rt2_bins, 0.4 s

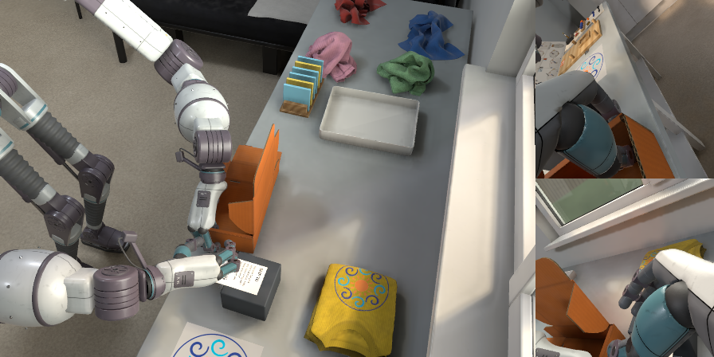R 756 -305 898, -8 84 -53, 100 9 -1, 47, tips 22 24 153, 30 92 154, 6 91 154. L 699 -203 755, 18 -1 -98, -9 100 -2, 4, tips 21 -45 153, 30 -68 154, 6 -70 154. Base. Camera 1067 -850 1830, -21 63 -75, 95 32 0

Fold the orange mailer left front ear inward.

0 128 128 128 128 128 128 168 128 131 128 128 126 128 128 127 128 128 128 130 128 128 128 242 128 140 131 128 119 131 128 125 129 128 128 128
